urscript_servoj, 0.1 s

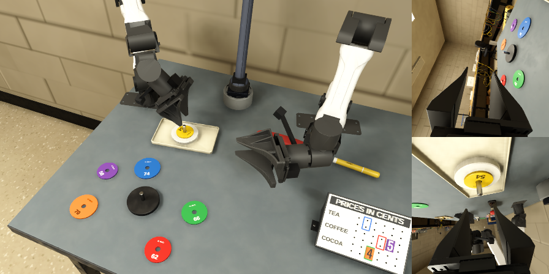R joints 27 -39 147 41 55 -46, 202 -145 78, 11 70 -70, -99 13 -2, 45. L joints 16 12 146 -68 33 90, 352 41 156, 29 -96 0, -1 0 -100, 44. Camera 854 60 711, -68 -14 -72, -19 98 -1
servoj([0.4764, -0.6821, 2.5621, 0.7242, 0.9555, -0.8004]) # right
rq_move(103) # right
servoj([0.2838, 0.2181, 2.5497, -1.1913, 0.5779, 1.5744]) # left
rq_move(107) # left

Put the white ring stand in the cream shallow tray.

servoj([0.4256, -0.6968, 2.4463, 0.8691, 0.9338, -0.8503]) # right
